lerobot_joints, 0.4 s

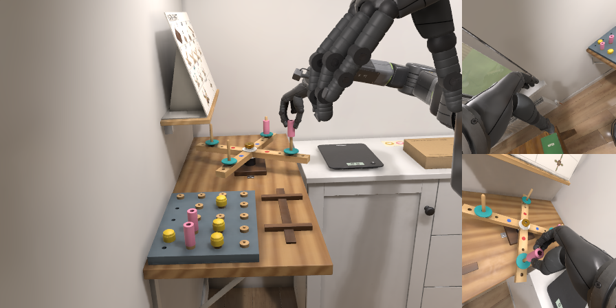R joints 99 96 -82 112 -116 81 -118, 398 -539 178, 5 5 -100, 71 -71 0, 17, tips 15 30 124, 24 62 125, 7 62 125, -10 42 56, -22 42 51. L joints 11 127 32 102 120 -80 30, 364 328 443, 0 0 -100, -100 0 0, 96, tips 15 12 123, 21 -106 124, 4 -106 125, -13 -107 122, -28 -104 102. Torso joints 263. Base. Camera 472 685 526, 10 -93 -34, -100 -8 -5
{"right_j1.pos": 99.5, "right_j2.pos": 95.6, "right_j3.pos": -82.0, "right_j4.pos": 111.9, "right_j5.pos": -116.0, "right_j6.pos": 81.4, "right_j7.pos": -118.2, "right_grip.pos": 17, "right_thumb_x.pos": 15.1, "right_thumb_y.pos": 30.2, "right_thumb_z.pos": 124.2, "right_index_x.pos": 23.7, "right_index_y.pos": 62.2, "right_index_z.pos": 124.8, "right_middle_x.pos": 6.5, "right_middle_y.pos": 61.6, "right_middle_z.pos": 125.2, "right_ring_x.pos": -10.4, "right_ring_y.pos": 41.8, "right_ring_z.pos": 56.0, "right_little_x.pos": -21.7, "right_little_y.pos": 41.7, "right_little_z.pos": 50.7, "left_j1.pos": 10.6, "left_j2.pos": 127.4, "left_j3.pos": 32.3, "left_j4.pos": 102.3, "left_j5.pos": 120.4, "left_j6.pos": -80.4, "left_j7.pos": 29.6, "left_grip.pos": 100, "left_thumb_x.pos": 15.0, "left_thumb_y.pos": 12.0, "left_thumb_z.pos": 123.1, "left_index_x.pos": 21.1, "left_index_y.pos": -105.6, "left_index_z.pos": 124.2, "left_middle_x.pos": 4.0, "left_middle_y.pos": -106.2, "left_middle_z.pos": 125.3, "left_ring_x.pos": -12.6, "left_ring_y.pos": -106.9, "left_ring_z.pos": 121.5, "left_little_x.pos": -28.2, "left_little_y.pos": -104.4, "left_little_z.pos": 102.2, "t1.pos": 262.9, "forward.pos": 0.0, "left.pos": 0.0, "turn_left.pos": 0.0}

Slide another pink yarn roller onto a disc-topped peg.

{"right_j1.pos": 96.1, "right_j2.pos": 96.5, "right_j3.pos": -84.7, "right_j4.pos": 112.8, "right_j5.pos": -118.4, "right_j6.pos": 76.3, "right_j7.pos": -115.5, "right_grip.pos": 2, "right_thumb_x.pos": 16.3, "right_thumb_y.pos": 43.9, "right_thumb_z.pos": 120.3, "right_index_x.pos": 23.0, "right_index_y.pos": 57.0, "right_index_z.pos": 123.5, "right_middle_x.pos": 6.1, "right_middle_y.pos": 55.1, "right_middle_z.pos": 122.7, "right_ring_x.pos": -10.5, "right_ring_y.pos": 41.7, "right_ring_z.pos": 56.4, "right_little_x.pos": -21.3, "right_little_y.pos": 41.7, "right_little_z.pos": 50.5, "left_j1.pos": 10.6, "left_j2.pos": 127.4, "left_j3.pos": 32.3, "left_j4.pos": 102.3, "left_j5.pos": 120.4, "left_j6.pos": -80.4, "left_j7.pos": 29.6, "left_grip.pos": 100, "left_thumb_x.pos": 15.0, "left_thumb_y.pos": 12.0, "left_thumb_z.pos": 123.1, "left_index_x.pos": 21.1, "left_index_y.pos": -105.6, "left_index_z.pos": 124.2, "left_middle_x.pos": 4.0, "left_middle_y.pos": -106.2, "left_middle_z.pos": 125.3, "left_ring_x.pos": -12.6, "left_ring_y.pos": -106.9, "left_ring_z.pos": 121.5, "left_little_x.pos": -28.2, "left_little_y.pos": -104.4, "left_little_z.pos": 102.2, "t1.pos": 262.8, "forward.pos": 0.0, "left.pos": 0.0, "turn_left.pos": 0.0}
